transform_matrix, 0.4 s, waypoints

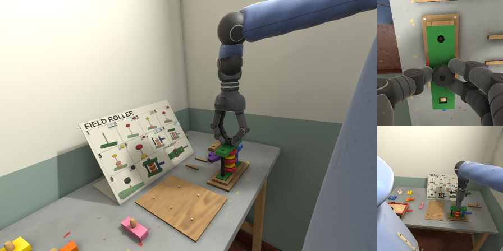R 537 313 156, 0 0 -100, 46 89 0, 19, tips 0 -21 176, 15 21 178, -15 21 178. Base. Camera -71 275 423, 90 28 -32, 28 -96 -7
matrix: -0.885 0.465 -0.004 0.537 0.465 0.885 0.000 0.313 0.003 -0.002 -1.000 0.156; gripper: 0.019; thumb: 0.000 -0.021 0.176; index: 0.015 0.021 0.178; middle: -0.015 0.021 0.178
base: 0.000 0.000 0.000

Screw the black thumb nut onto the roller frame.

matrix: -0.932 0.362 -0.004 0.538 0.362 0.932 0.000 0.313 0.003 -0.001 -1.000 0.160; gripper: 0.028; thumb: 0.000 -0.027 0.177; index: 0.015 0.026 0.178; middle: -0.015 0.026 0.178
